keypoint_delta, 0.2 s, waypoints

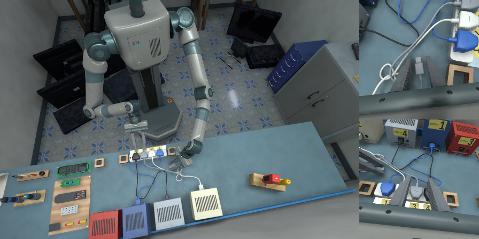R -206 1008 266, 14 61 -78, -98 0 -17, 42. L -20 1129 185, -51 82 -27, -48 0 88, 35. Base. Camera 1150, 3 91 42, 100 -3 0

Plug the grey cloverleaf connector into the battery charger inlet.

R500500500500500500500500500 L500502500500501500500500500 B500500500
